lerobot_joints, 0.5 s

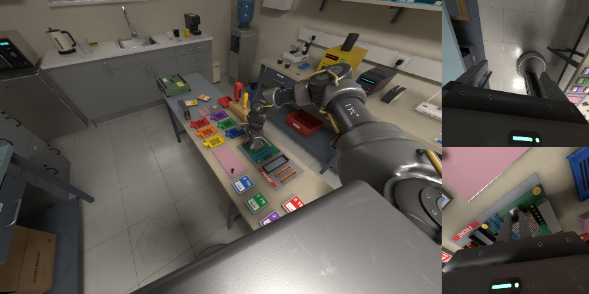R joints 91 40 -125 81 -56 6 -124, 554 -397 69, 0 0 -100, 97 -23 0, 15. L joints -30 139 34 102 -73 39 135, 478 416 437, 0 0 -100, 0 -100 0, 110. Torso joints 867. Base. Camera 122 -30 699, 59 -25 -77, -39 -92 0
{"right_j1.pos": 91.1, "right_j2.pos": 40.3, "right_j3.pos": -125.2, "right_j4.pos": 80.8, "right_j5.pos": -56.0, "right_j6.pos": 5.8, "right_j7.pos": -124.4, "right_grip.pos": 14, "left_j1.pos": -29.6, "left_j2.pos": 139.3, "left_j3.pos": 34.2, "left_j4.pos": 102.1, "left_j5.pos": -73.2, "left_j6.pos": 38.8, "left_j7.pos": 135.4, "left_grip.pos": 100, "t1.pos": 867.1, "forward.pos": 0.0, "left.pos": 0.0, "turn_left.pos": 0.0}

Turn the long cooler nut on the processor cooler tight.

{"right_j1.pos": 84.7, "right_j2.pos": 42.4, "right_j3.pos": -111.6, "right_j4.pos": 78.2, "right_j5.pos": -64.9, "right_j6.pos": 1.1, "right_j7.pos": -65.6, "right_grip.pos": 8, "left_j1.pos": -29.6, "left_j2.pos": 139.3, "left_j3.pos": 34.2, "left_j4.pos": 102.1, "left_j5.pos": -73.2, "left_j6.pos": 38.8, "left_j7.pos": 135.4, "left_grip.pos": 100, "t1.pos": 867.3, "forward.pos": 0.0, "left.pos": 0.0, "turn_left.pos": 0.0}
